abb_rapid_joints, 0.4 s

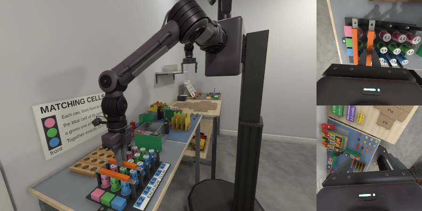R joints 161 61 -146 123 -84 29 -168, 381 -318 404, 0 0 -100, -82 -57 0, 110. L joints 81 95 -117 76 -55 9 82, 274 644 104, 0 0 -100, 15 -99 0, 14. Torso joints 853. Base. Camera -102 951 407, 54 -81 -22, -84 -54 -5
T_ROB_R: MoveAbsJ [160.8,61.1,-146.1,122.6,-84.3,29.1,-167.7], vmax, fine, tool0;
T_ROB_R: g_MoveTo 110.0;
T_ROB_L: MoveAbsJ [80.9,94.7,-116.7,76.3,-55.0,8.8,82.5], vmax, fine, tool0;
T_ROB_L: g_MoveTo 13.7;
Set_torso [853.5];
Set_base [0.0,0.0,0.0];

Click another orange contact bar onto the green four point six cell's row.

T_ROB_L: MoveAbsJ [80.8,94.9,-116.6,76.9,-54.9,8.5,82.8], vmax, fine, tool0;
T_ROB_L: g_MoveTo 0.0;
Set_base [0.1,0.0,0.0];
